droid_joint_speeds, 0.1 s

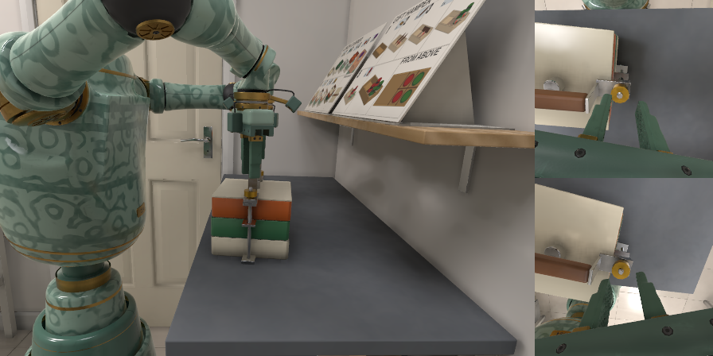R joints 123 39 -107 116 136 -97 81, 422 -155 203, 1 0 -100, 35 -94 0, 32. L joints 98 22 -79 101 137 -125 -70, 447 59 200, 0 -1 -100, 24 97 -1, 32. Torso joints 324. Base. Camera 415 -803 335, 6 97 -22, 100 -6 4

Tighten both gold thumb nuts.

[0.29, 0.57, -0.05, 0.26, 0.26, -0.31, -0.15, 0.71, 0.20, 0.58, 0.02, 0.48, 0.34, -0.06, -0.01, 0.71, 0.000, 0.000, 0.000, 0.00]
